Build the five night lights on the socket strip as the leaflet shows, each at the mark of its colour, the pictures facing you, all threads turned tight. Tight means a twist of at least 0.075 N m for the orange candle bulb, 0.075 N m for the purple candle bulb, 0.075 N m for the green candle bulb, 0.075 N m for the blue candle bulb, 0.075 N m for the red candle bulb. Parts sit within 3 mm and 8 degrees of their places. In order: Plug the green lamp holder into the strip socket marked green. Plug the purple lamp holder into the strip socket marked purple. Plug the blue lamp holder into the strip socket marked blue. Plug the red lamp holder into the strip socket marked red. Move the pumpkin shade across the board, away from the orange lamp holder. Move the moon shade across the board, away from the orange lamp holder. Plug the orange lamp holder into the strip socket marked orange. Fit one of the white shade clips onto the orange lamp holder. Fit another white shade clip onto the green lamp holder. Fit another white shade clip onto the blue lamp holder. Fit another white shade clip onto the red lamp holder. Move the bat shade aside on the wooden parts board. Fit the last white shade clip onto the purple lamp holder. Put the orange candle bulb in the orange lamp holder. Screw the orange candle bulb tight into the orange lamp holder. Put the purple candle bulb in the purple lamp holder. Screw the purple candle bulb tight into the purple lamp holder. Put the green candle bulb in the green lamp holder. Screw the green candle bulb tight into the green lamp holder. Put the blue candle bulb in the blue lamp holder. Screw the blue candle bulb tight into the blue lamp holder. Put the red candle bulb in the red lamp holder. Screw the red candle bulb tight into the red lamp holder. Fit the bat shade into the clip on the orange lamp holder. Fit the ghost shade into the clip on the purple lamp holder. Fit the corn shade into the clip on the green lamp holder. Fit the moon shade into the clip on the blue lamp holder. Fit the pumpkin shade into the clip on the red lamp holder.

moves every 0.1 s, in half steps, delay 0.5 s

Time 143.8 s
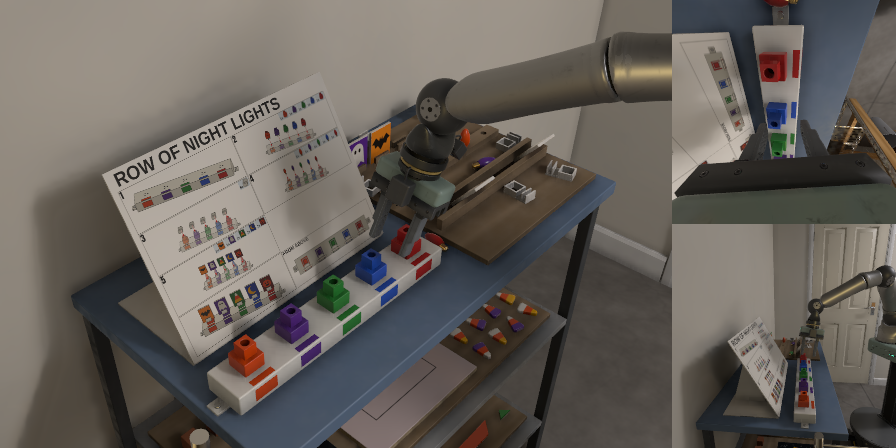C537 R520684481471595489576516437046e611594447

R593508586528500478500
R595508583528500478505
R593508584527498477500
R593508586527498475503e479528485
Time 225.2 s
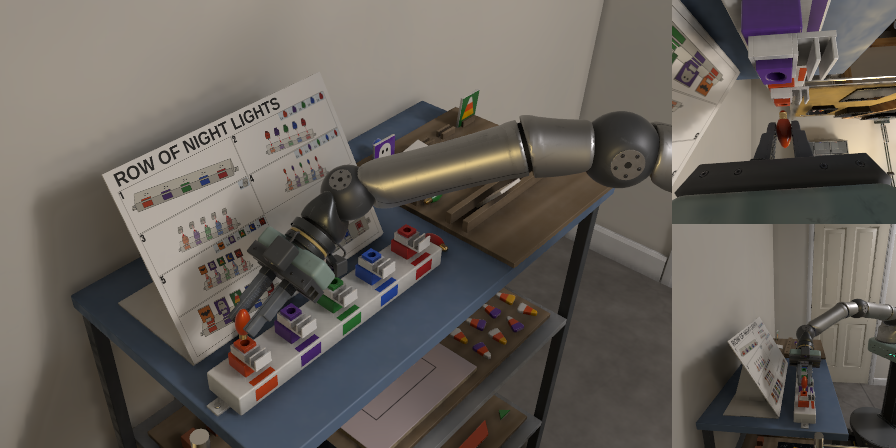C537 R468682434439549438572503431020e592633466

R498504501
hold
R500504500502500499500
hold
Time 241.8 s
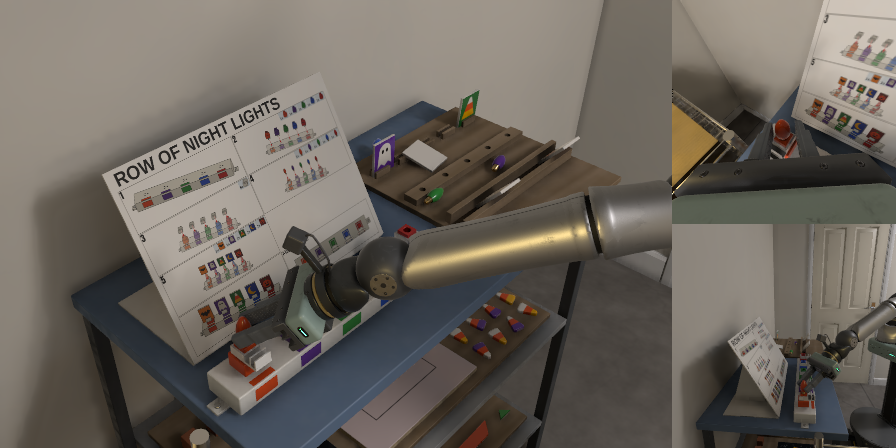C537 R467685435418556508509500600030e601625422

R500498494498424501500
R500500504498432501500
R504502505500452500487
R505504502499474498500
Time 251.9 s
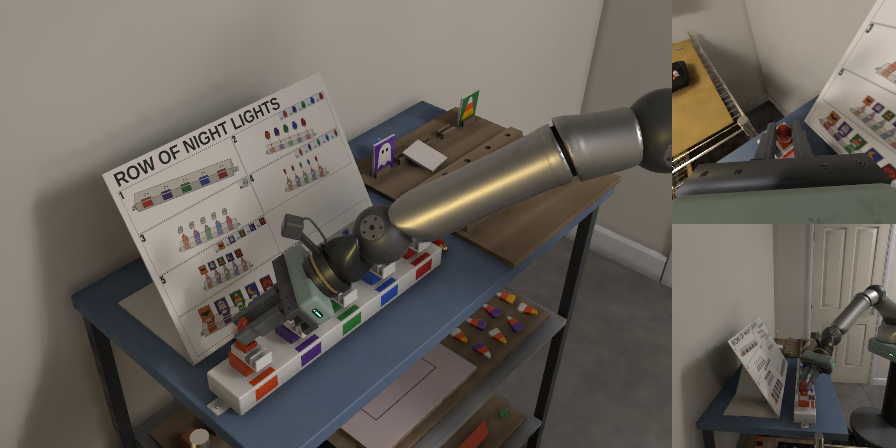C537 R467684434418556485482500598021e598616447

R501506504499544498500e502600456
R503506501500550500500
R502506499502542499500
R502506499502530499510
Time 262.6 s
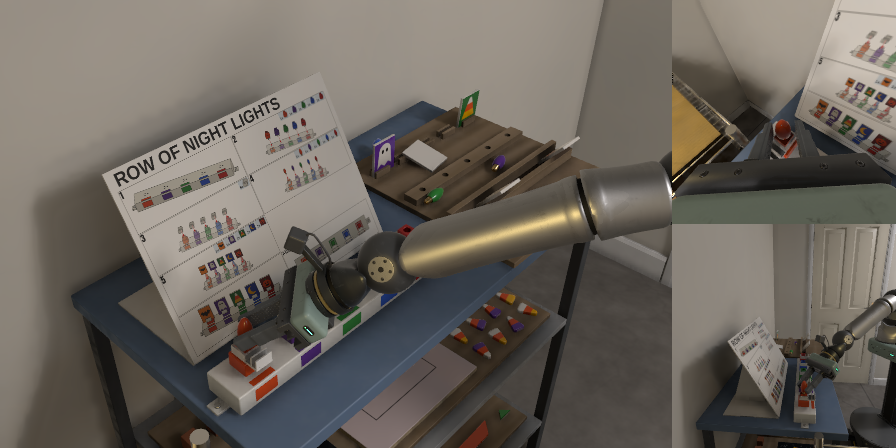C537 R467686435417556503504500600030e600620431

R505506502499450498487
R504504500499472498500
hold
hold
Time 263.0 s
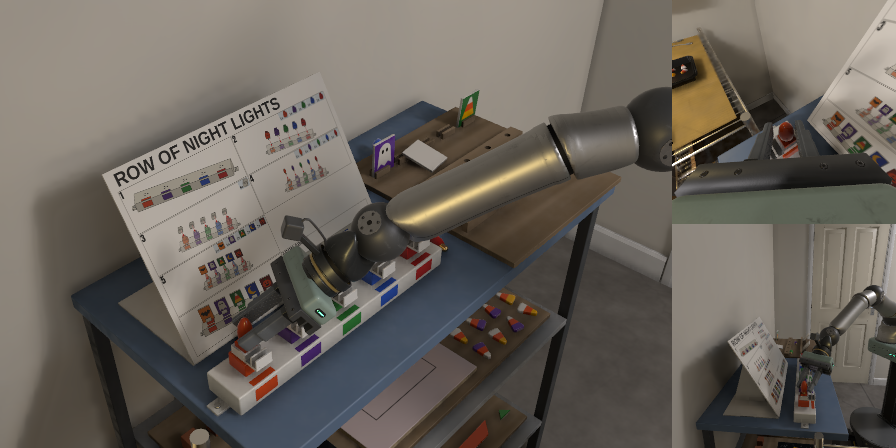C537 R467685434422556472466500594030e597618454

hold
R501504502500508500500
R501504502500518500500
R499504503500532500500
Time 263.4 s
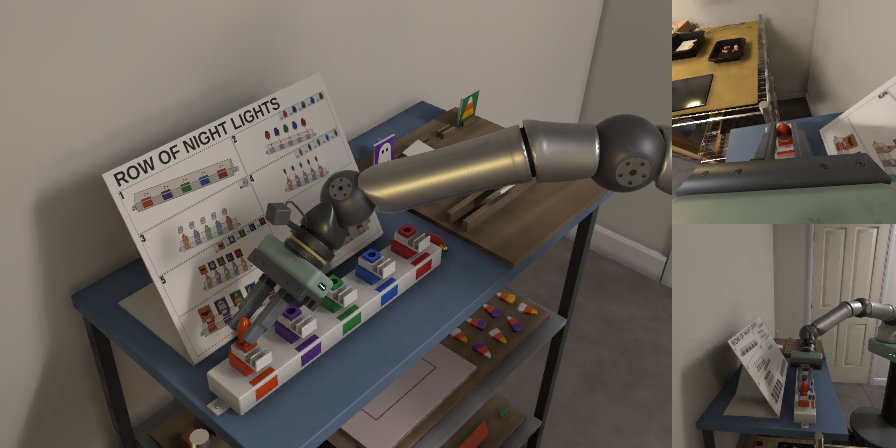C537 R468685433439556444433500574021e592633462

R499504503500548500500
R500504504501558497500
R501506504501560497500
R501506504501554497500
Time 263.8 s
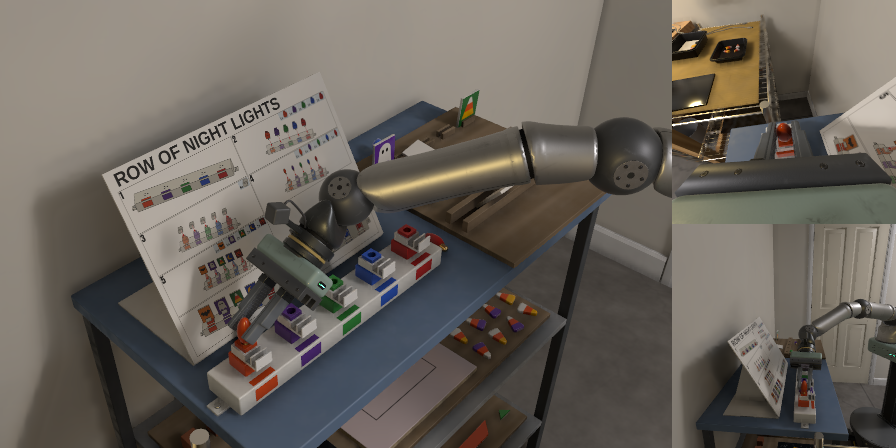C537 R468685434438556445434500575020e592632462

R501508504499546498500
R503508503500540500500
R504508505502538499500
R501508504501538497500e517576384
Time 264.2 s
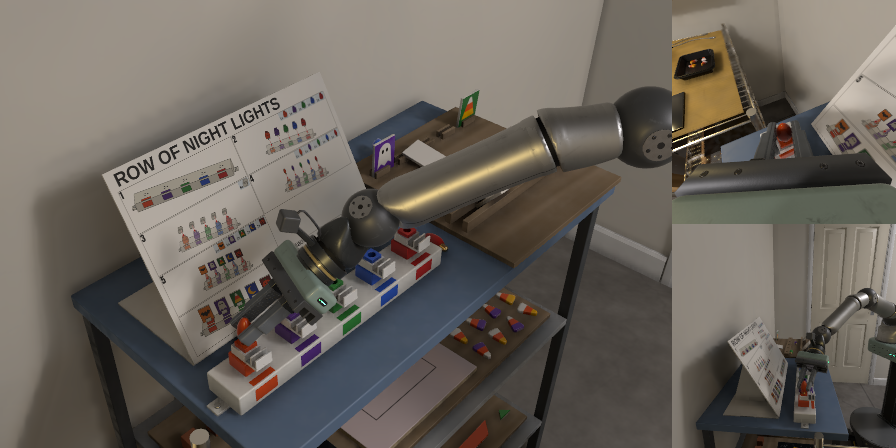C537 R467685434425555464457500590020e596619456

R501506504499540498500e514588409
R501506504499542498500
R501504502502546499500
R502504499502548499500
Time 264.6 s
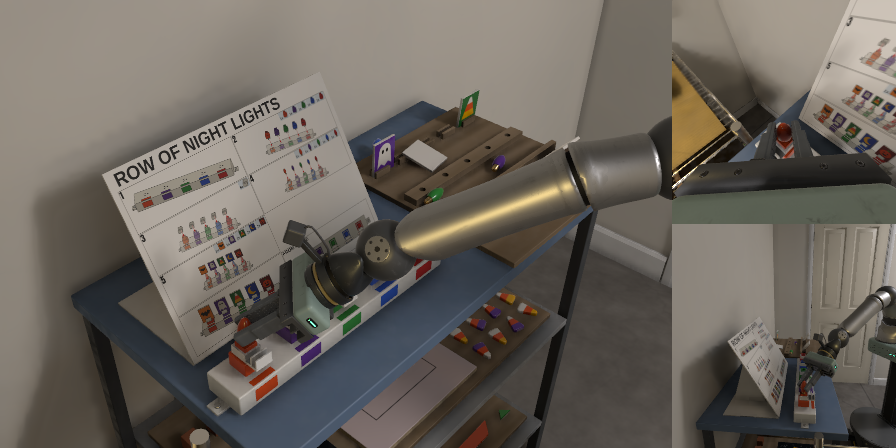C537 R467685435417556497497500600021e600618433

R502504499500540500500
R502504499501526502509
R502504499500514500500
hold
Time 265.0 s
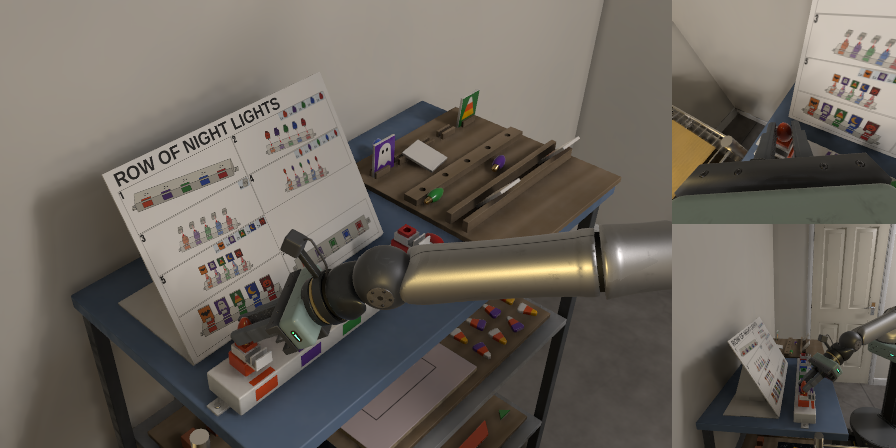C537 R467685436420556521526501596020e602636413

R500500500500500500500
R499500498500496500500
R499500496500484500500
R499498498500470500500
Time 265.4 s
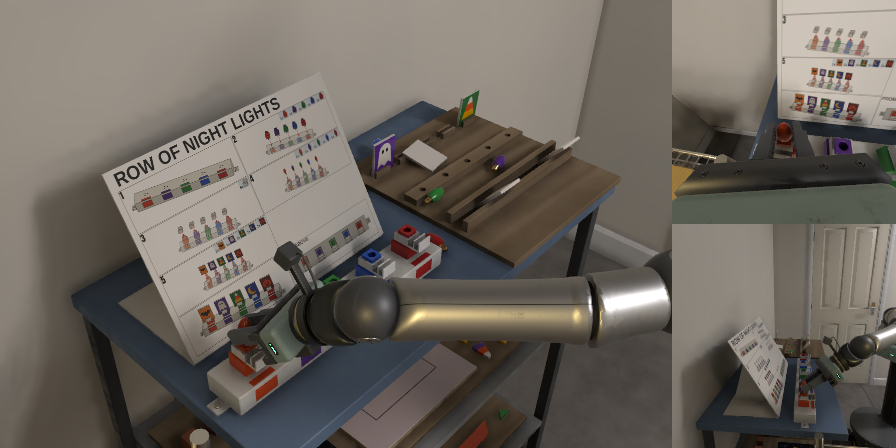C537 R467685436430556544553500585029e599651417

R499500498500462500500
R500502500500460500500
R500502500500460500500
R501500497500460500500e495410553
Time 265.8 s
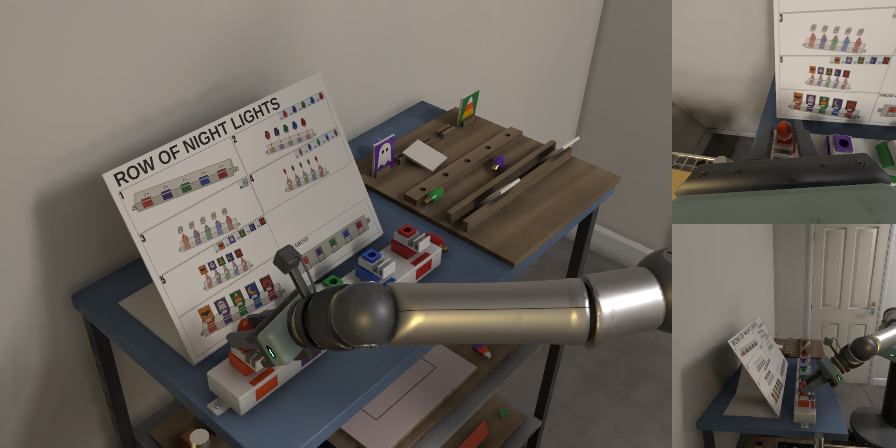C537 R468686436430556544554500584029e599651418

R500502496500460500500
R500502496502462499500e483430599
R500496496501460497500e483450605
R500498494499460498500
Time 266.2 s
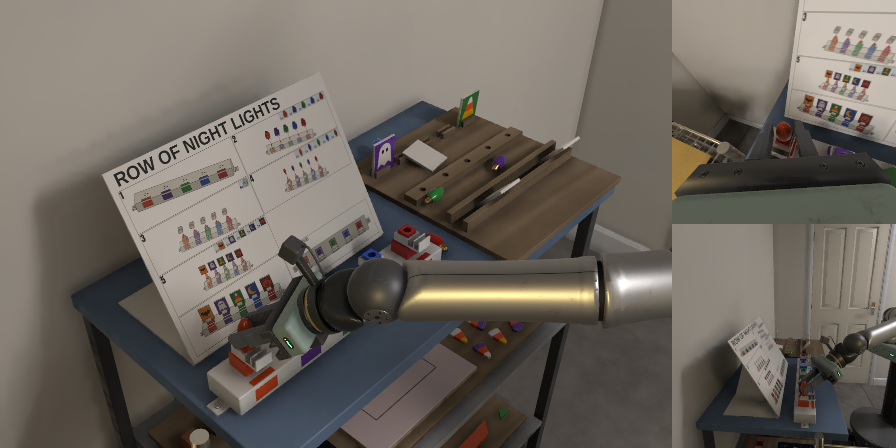C537 R467686436421556525530500595029e602639412

R499496496498460501500
R499498496500446500500
R500500496500424500500
R502502499498426501500
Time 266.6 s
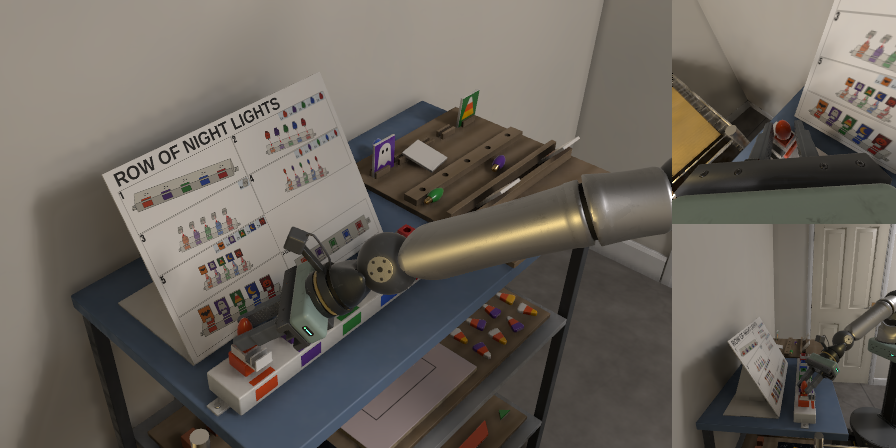C537 R467686435417556504505500600029e600621428

R503502503498446501488
R504504500500468500500
hold
hold
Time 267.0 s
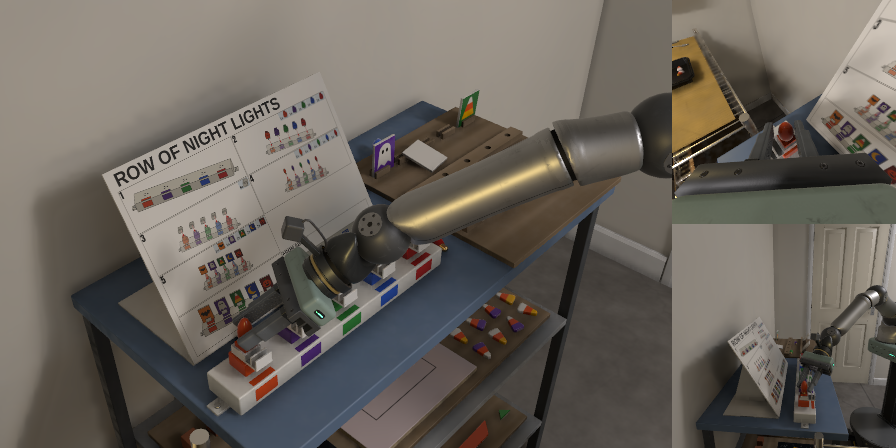C537 R467685434422556474468500595029e597618450

R503506503501502497500
R501506504501510497500
R502506506501520497500
R501508504501536497500
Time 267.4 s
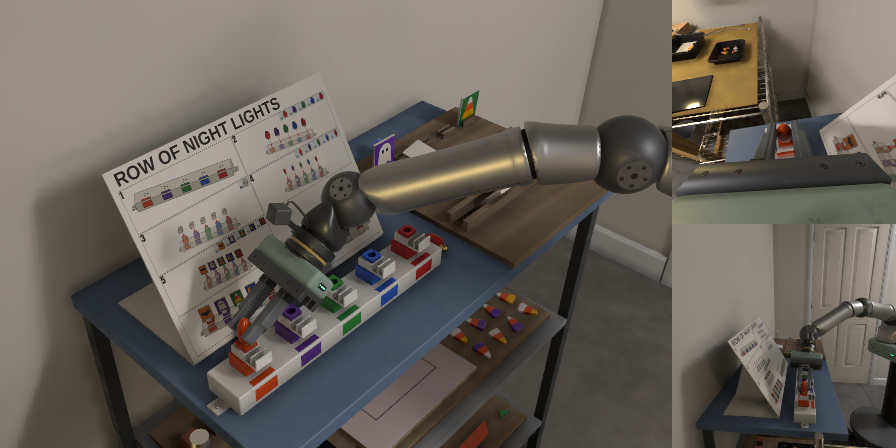C537 R467685433437556445434500575021e592633461

R502508506501550497500
R502508506501558497500
R502510506501560497500
R505510507501554497500
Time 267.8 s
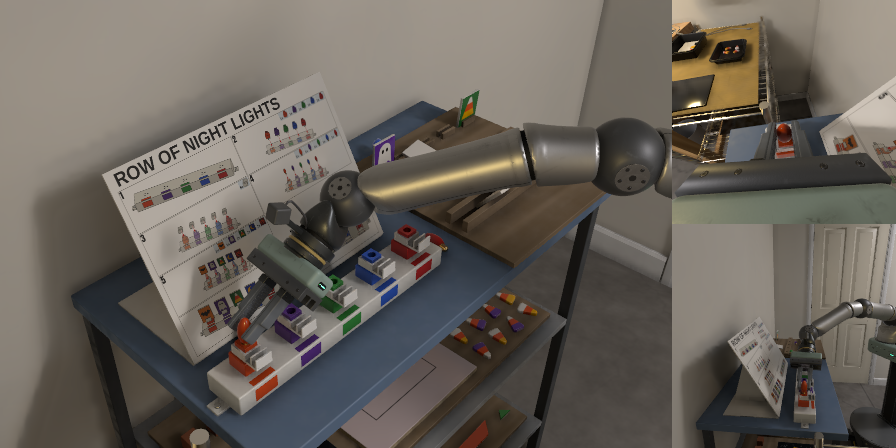C537 R467685433438555445433500574020e592632461

R505512507501546497500
R505512507501542497500
R505512507501540497500e517560378
R504512505501540497500e515578395
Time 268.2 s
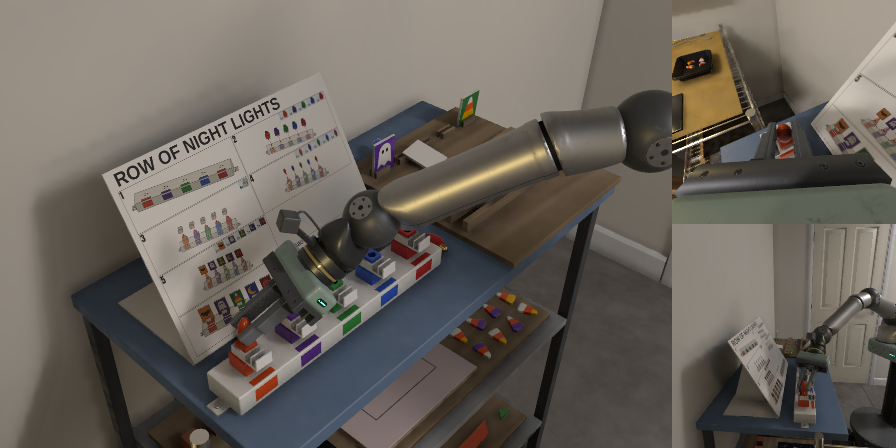C537 R467685434423556470464500593020e596618453

R504510505501540497500e512592416
R504508505501544497500
R503506503499550498500
R503508503500548500500
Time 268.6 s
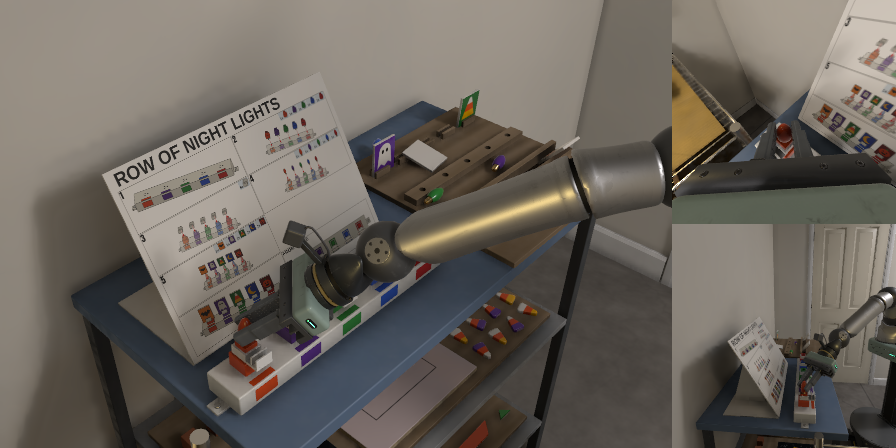C537 R467685435417556499499500600021e600620430

R504508500503536501500
R504508500502522499510
hold
hold
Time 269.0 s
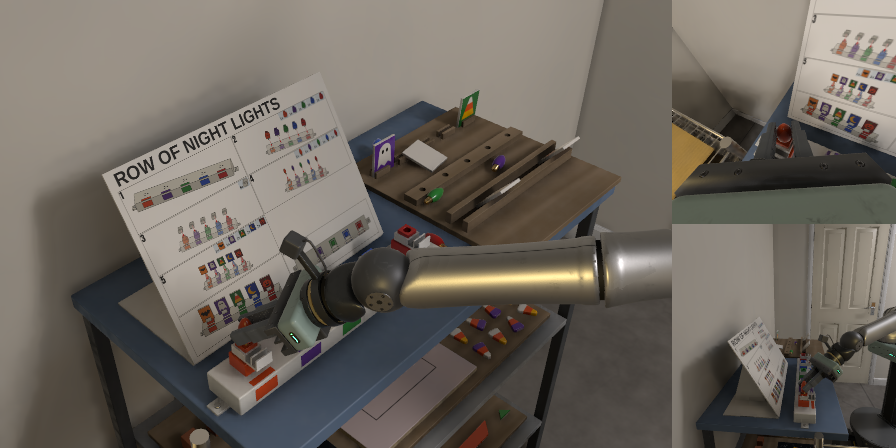C537 R467685436420556520525500597021e602638412

hold
R498498501498492501500
R497498499498478501500
R499498496500468500500
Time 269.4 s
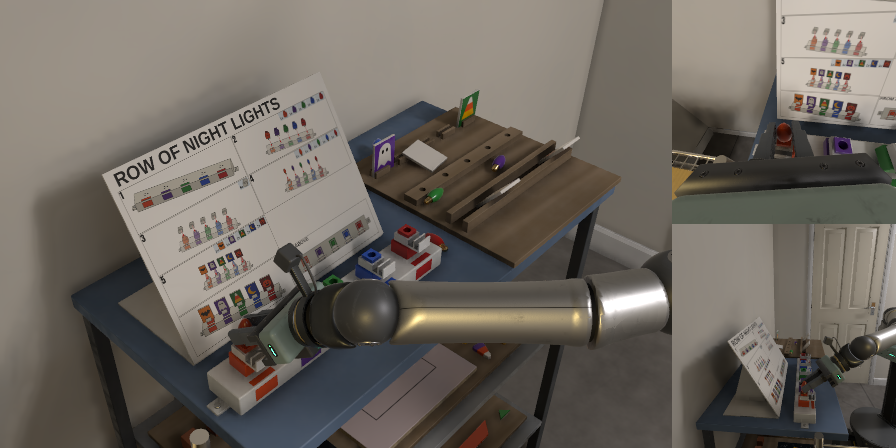C537 R468686436431556545554499584031e599651418

R500502500500462500500
R501502502500462500500
R501502497500462500500
R501502497500460500500
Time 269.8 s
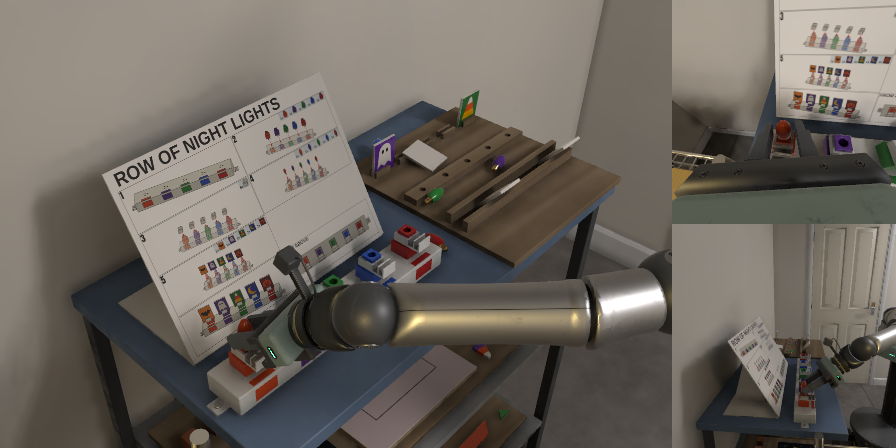C537 R468686436430557543552500585030e599651417

R499500498500460500500e486416591
R500498494499460498500
R500500494501460497500e484458607
R499494498500458500500e485476600
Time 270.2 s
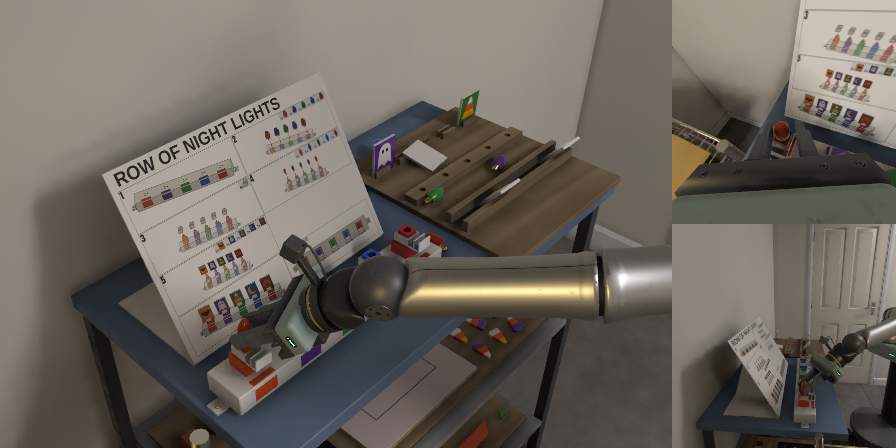C537 R467686436421556523528500596030e603637413

R500498496500454500500
R498498494498438501500
R499500498498424501500
R501502504500434500500
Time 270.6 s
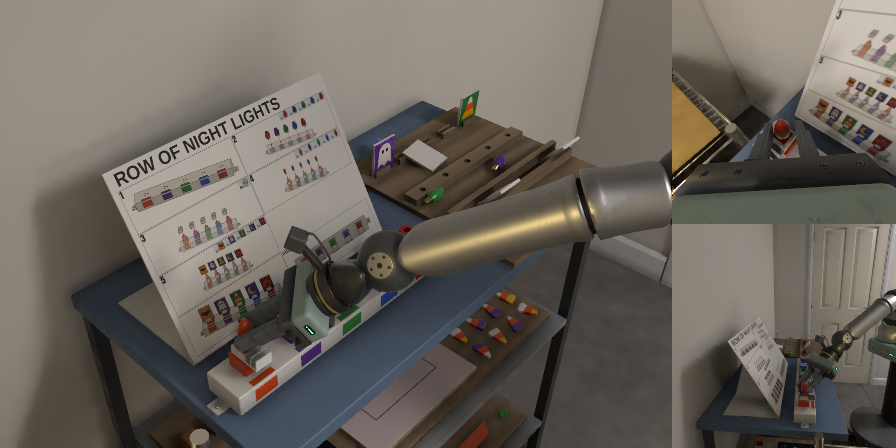C537 R468687435418557499499500600030e600620431

R505504502499454498487
R506504500499476498500
hold
hold
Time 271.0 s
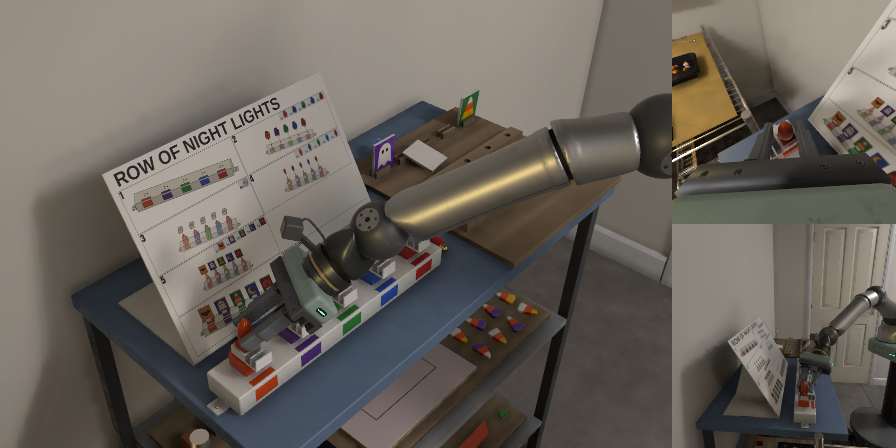C537 R468686434423556469463500593030e596619451

hold
R501504502499508498500
R499504503499520498500
R499504503502538499500
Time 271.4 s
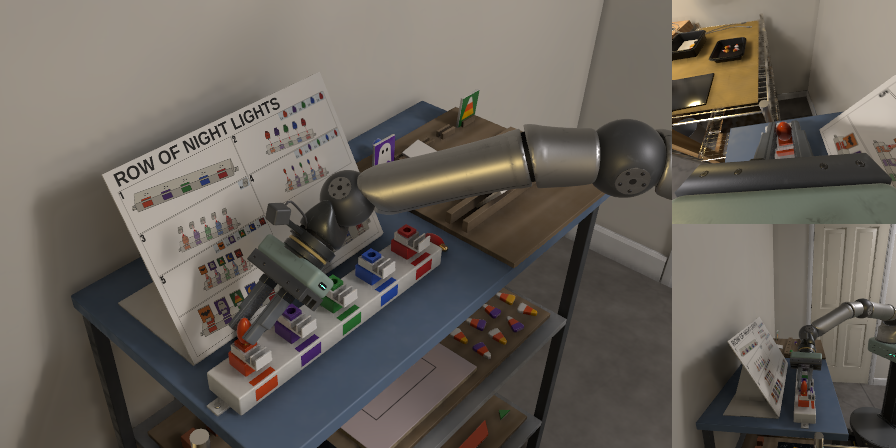C537 R468685434439556444433500574021e592633460

R499506503502552499500
R501506504502558499500
R501508504501560497500
R502508506501554497500
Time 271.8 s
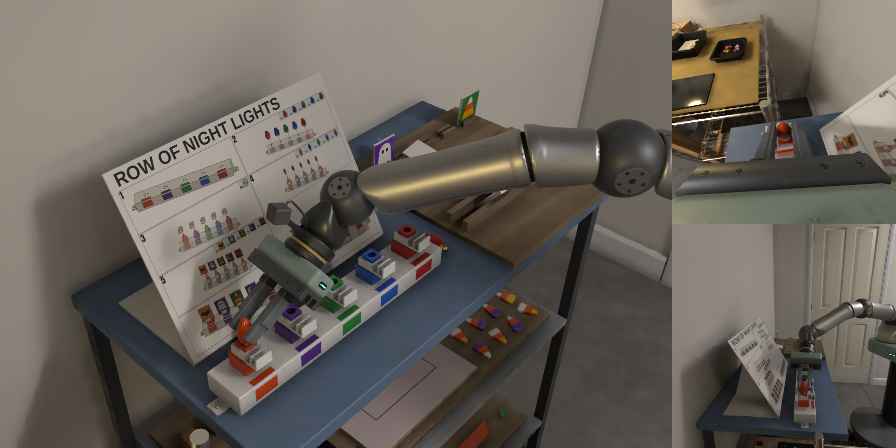C537 R468685434438556445434500575020e592632460

R502510506499544498500
R502510506499542498500
R502510506502542499500e519566377
R501508504502540499500
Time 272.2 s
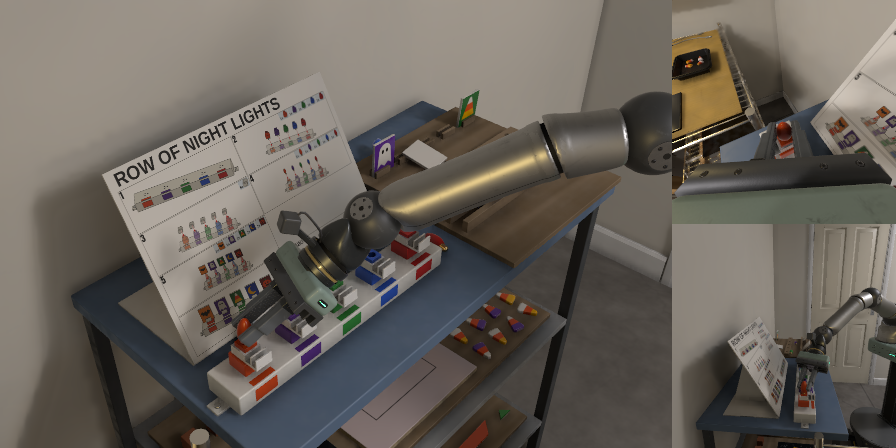C537 R467685434423556470464500593021e596618452

R502508506501540497500
R501506504501544497500
R501504504502548499500
R503504501503544501500
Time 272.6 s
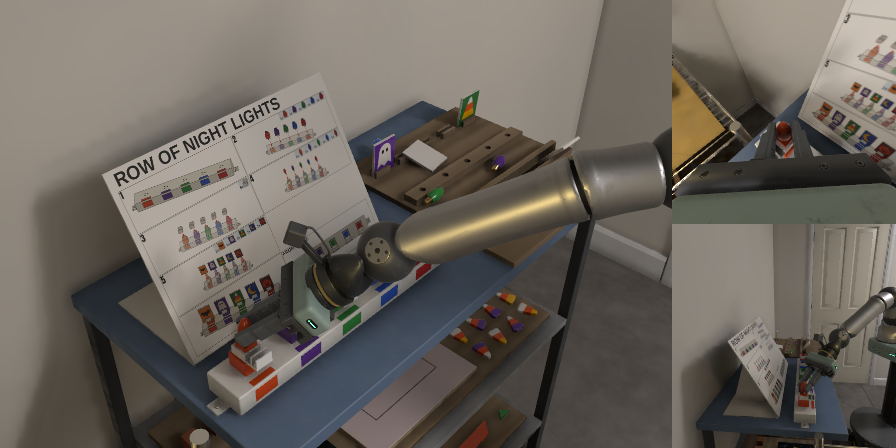C537 R467685435417556499500501600021e600620429

R503506501503534501500
R503506501500520500510
R503506501499508498500
hold
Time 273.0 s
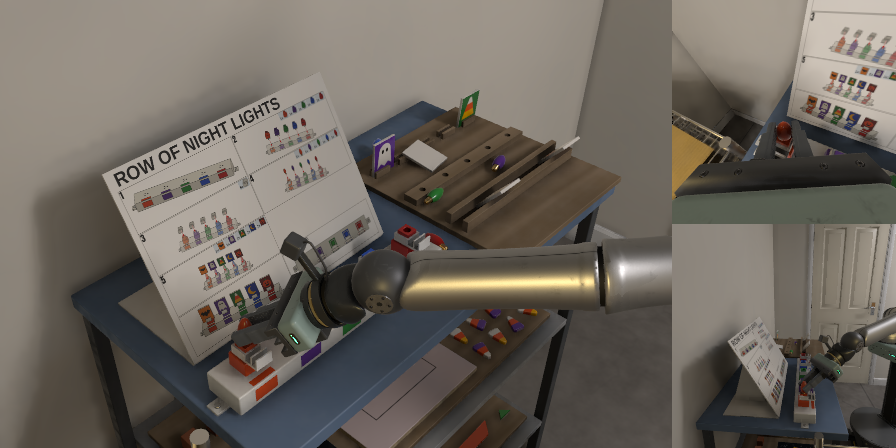C537 R467685436422557525531500595021e603640412

hold
R499502498
hold
hold
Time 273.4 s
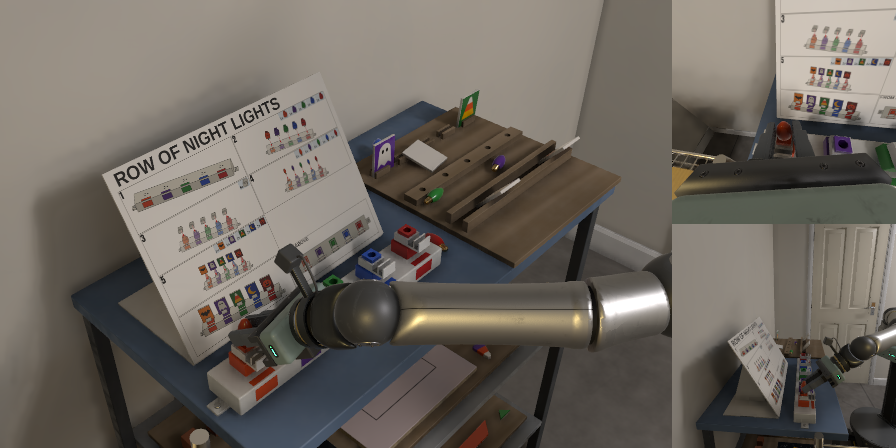C537 R468686436430556544554500584031e599651417

hold
R497498499501486502500
R497496497501472502500
R499496496500464500500
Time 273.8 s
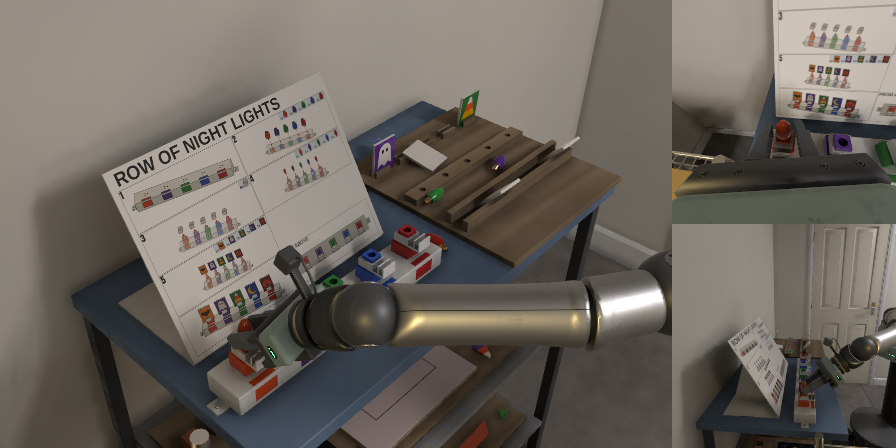C537 R468686436431557545554499584031e599652418

R498500501500462500500
R500502500500462500500
R501502497500462500500
R501500497500460500500e488406575
R500500496499460498500
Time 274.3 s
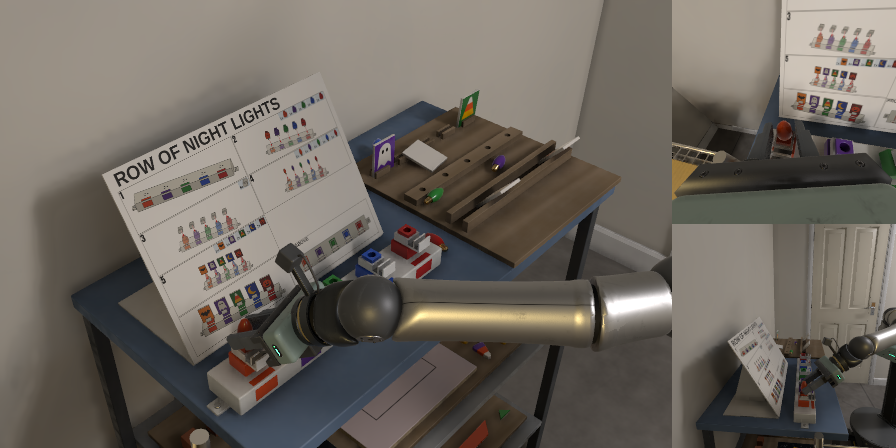C537 R467686436427556540548500588031e601649413

R500500496499462498500e483442605
R499498496500460500500
R499496496500460500500e485484589
R499496498500452500500
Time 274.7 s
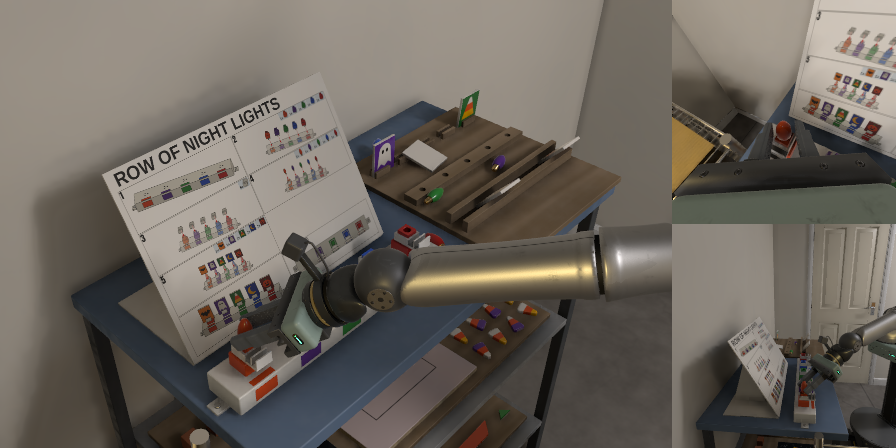C537 R467686436418556515518500598031e602631416

R499500492500432500500
R499500498500426500500
R503502503499440498500
R506504500499460498487
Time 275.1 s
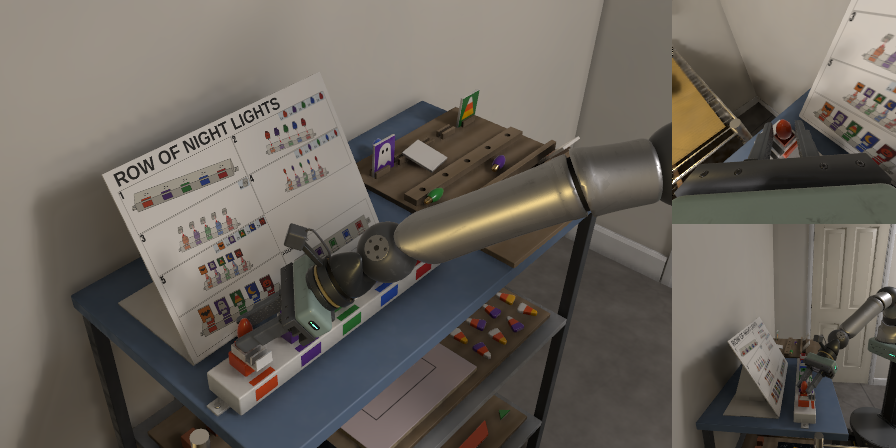C537 R467686435418556491489500599031e599618438

hold
R503504501
hold
R501504502500502500500
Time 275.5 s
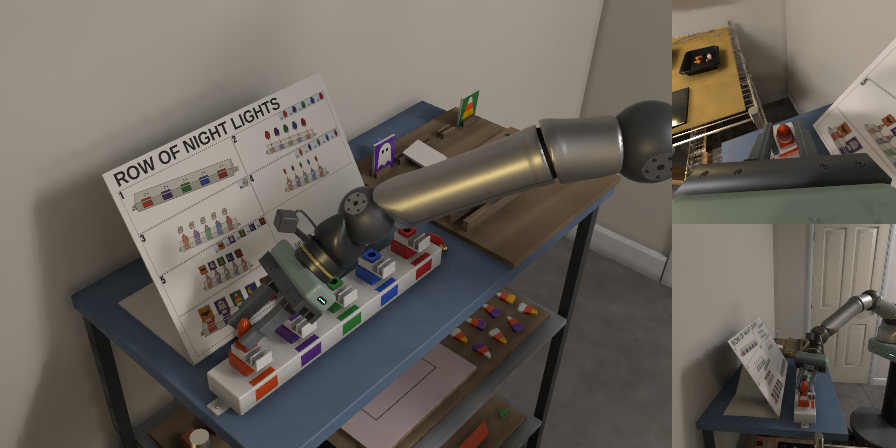C537 R467685434430556456447499585031e594624454

R501504502500512500500
R501504502499524498500
R499504503499540498500
R499504503501554497500
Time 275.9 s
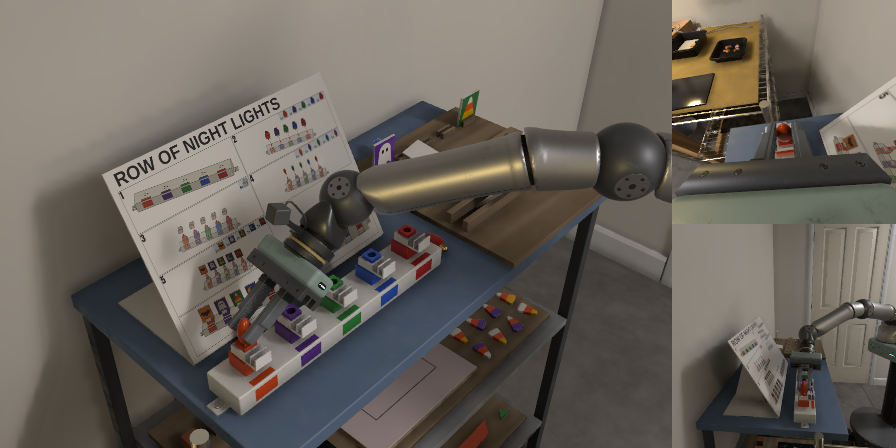C537 R468685434439556444433500574020e592633459

R501506504502560499500e523450433
R501506504500558500500
R502508506499550498500
R502510506501544497500
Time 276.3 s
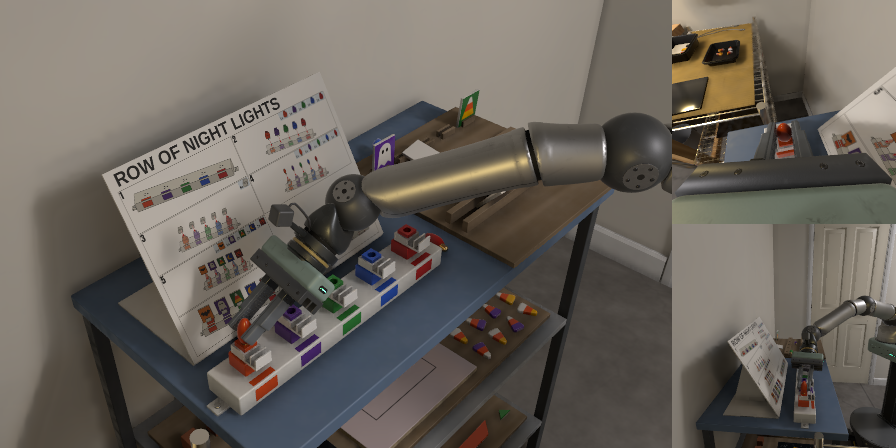C537 R467685434435556448438499578020e593628457

R502510506501542497500
R501508504499540498500
R503508503500538500500e514580409
R503506503502538499500e511586434
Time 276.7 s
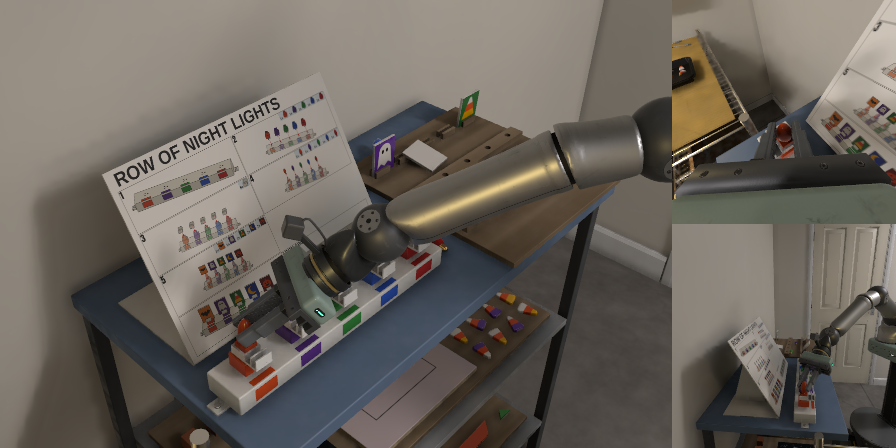C537 R467685434420555478473500596020e598617444

R501506504501544497500
R501504502500550500500
R502504499501544502500
R502504499500532500509
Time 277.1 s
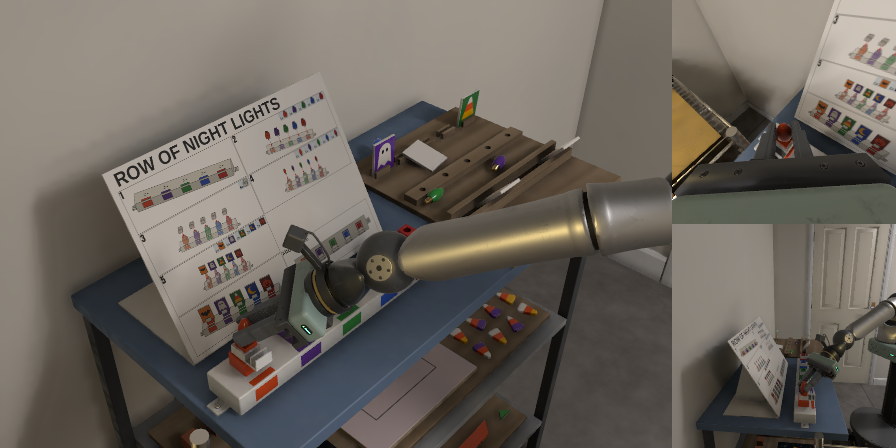C537 R467685435417556507509500600020e602626420

R502506499500518500500
R502506499500508500500
hold
hold
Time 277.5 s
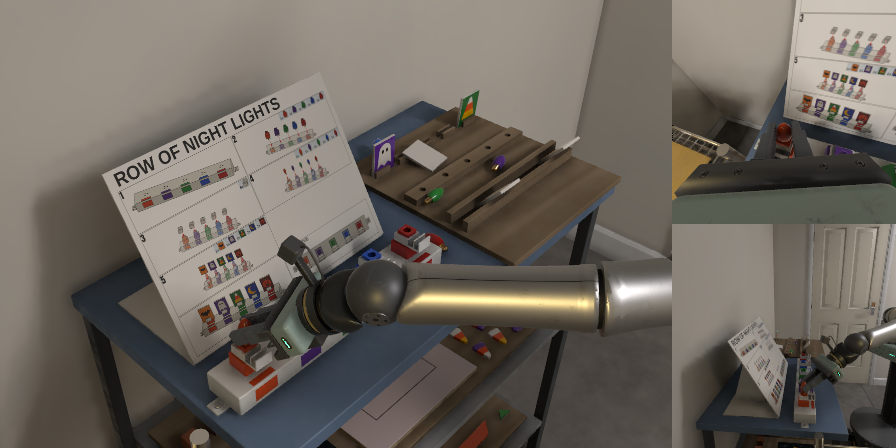C537 R467685436424556534541500591020e602646412

R497498499500490500500
R497498499500476500500
R501498497500466500500
R501500497500462500500
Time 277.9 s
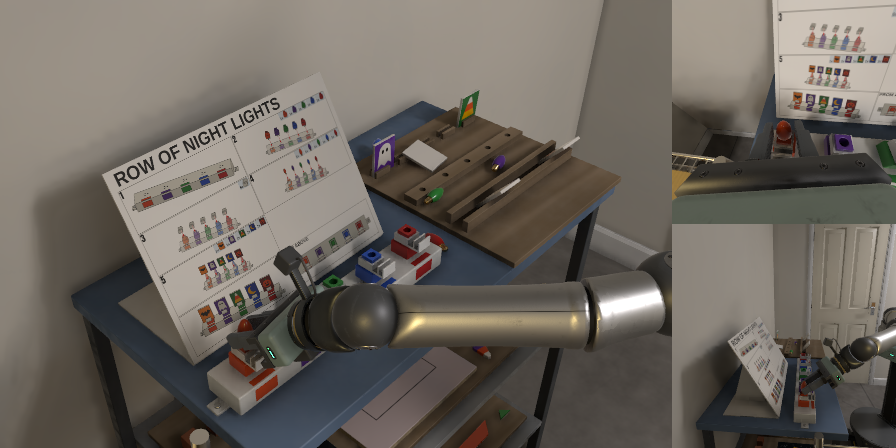C537 R468686436431556545555500584029e598652418

R499502498500462500500
R500502500500460500500
R500502500500460500500e490406564
R500500496502462499500
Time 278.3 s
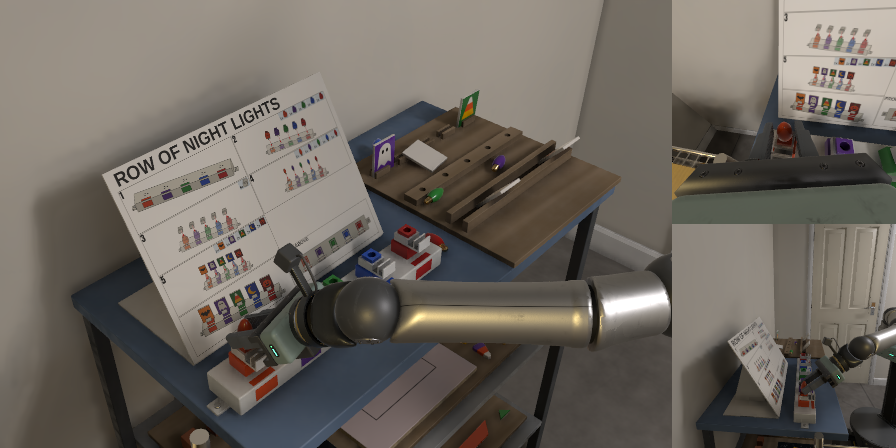C537 R467686436428556542550500586029e600650414

R500502494501462497500e483436601
R500498496499462498500
R500496496500460500500e486470602
R500496494500458500500
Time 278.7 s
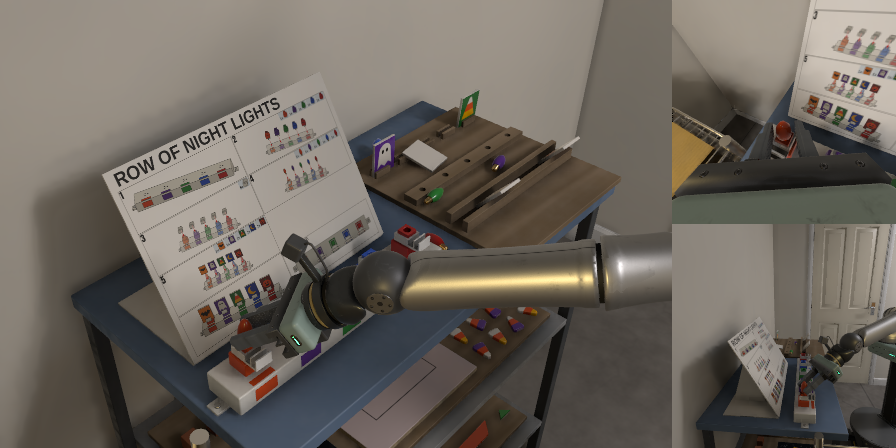C537 R467686436419556516520500598029e602633415

R500498494500444500500
R499500496500424500500
R501502502498430501500
R505506502499450498488
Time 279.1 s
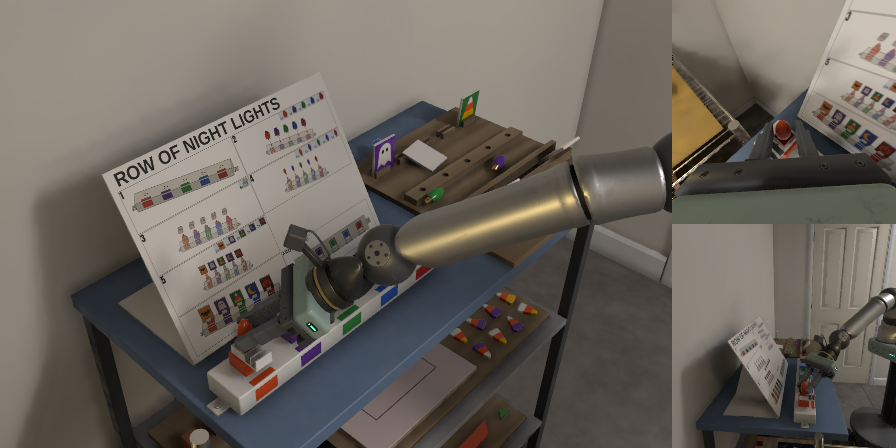C537 R467686435418556494492500600029e599618435

R506504500499472498500
hold
hold
hold
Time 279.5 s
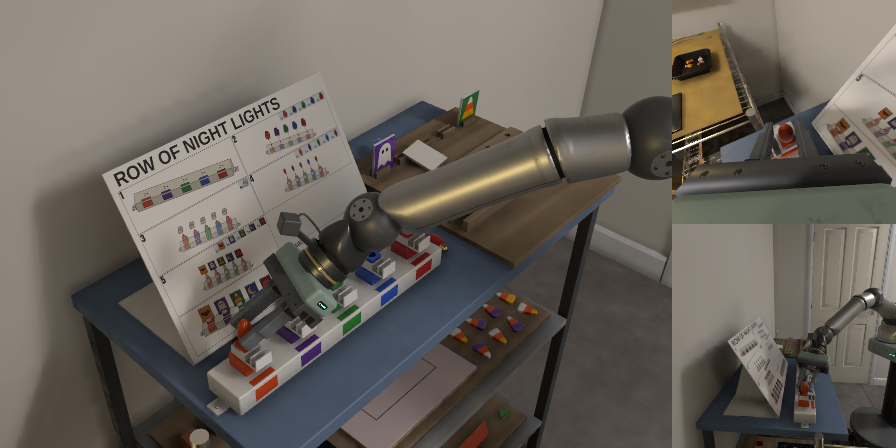C537 R467685434427556460452499588029e595622453

R500502500
hold
hold
R498502501500508500500
